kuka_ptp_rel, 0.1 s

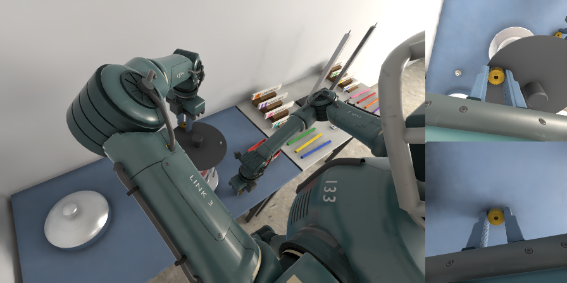R joints 72 22 -114 108 -118 68 -84, 321 -53 16, 1 0 -100, -1 -100 0, 25. L joints 120 14 -130 80 -53 68 154, 519 86 281, 0 0 -100, -96 -28 0, 24. Torso joints 411. Base. Camera 122 315 766, 47 -43 -77, -56 -82 11

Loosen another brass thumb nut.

R: PTP_REL {A1 0.01, A2 0.00, A3 0.00, A4 0.05, A5 -0.03, A6 0.02, A7 0.05}
R: GRIP(19.0)
L: PTP_REL {A1 0.08, A2 0.02, A3 0.01, A4 0.19, A5 -0.04, A6 -0.06, A7 0.04}
L: GRIP(39.4)
